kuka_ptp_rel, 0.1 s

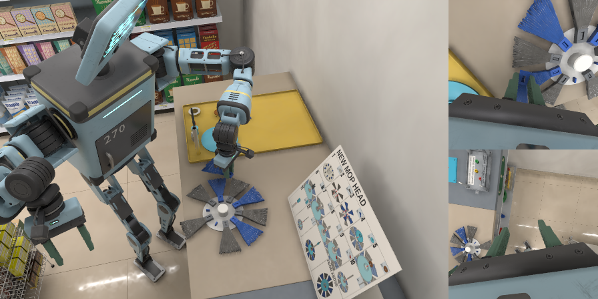R joints 135 73 -89 111 -90 104 -121, 437 -423 356, 31 -14 -94, -39 -92 1, 60. L joints 108 35 -106 107 -93 76 76, 444 150 72, 0 0 -100, 7 -100 0, 19. Torso joints 478. Base. Camera 966 -489 1073, -44 53 -73, 80 60 -5

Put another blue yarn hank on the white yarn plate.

R: PTP_REL {A1 0.09, A2 -0.01, A3 0.07, A4 -0.03, A5 0.03, A6 0.07, A7 -0.02}
L: PTP_REL {A1 -0.25, A2 -4.56, A3 0.48, A4 -2.54, A5 0.27, A6 0.16, A7 6.54}
L: GRIP(11.4)
